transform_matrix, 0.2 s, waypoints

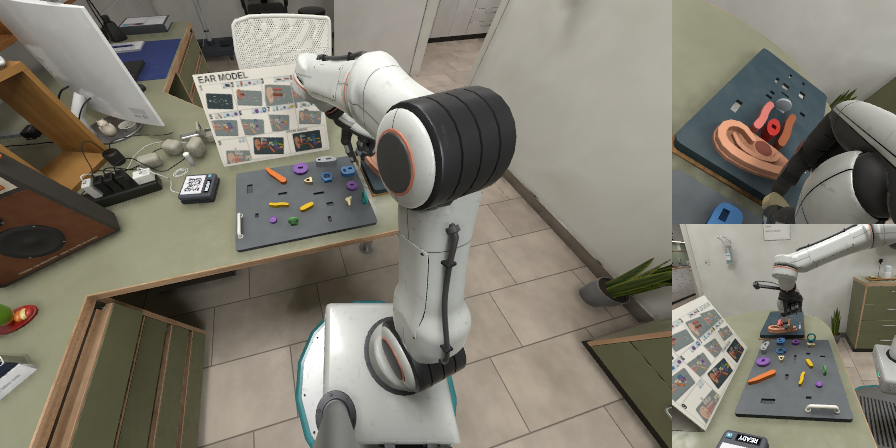R 619 80 108, 0 -1 -100, 21 -98 1, 3, tips 21 48 177, 23 81 178, 9 64 89, -15 61 79, -31 59 72. Camera 13 157 602, 56 0 -83, 0 -100 0
matrix: 0.977 0.212 -0.002 0.619 0.212 -0.977 -0.009 0.080 -0.004 0.009 -1.000 0.108; gripper: 0.003; thumb: 0.021 0.048 0.177; index: 0.023 0.081 0.178; middle: 0.009 0.064 0.089; ring: -0.015 0.061 0.079; little: -0.031 0.059 0.072

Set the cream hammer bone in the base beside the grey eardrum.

matrix: 0.974 0.227 0.010 0.667 0.227 -0.974 -0.014 -0.012 0.007 0.016 -1.000 0.107; gripper: 0.000; thumb: 0.023 0.062 0.173; index: 0.025 0.066 0.173; little: -0.030 0.059 0.073
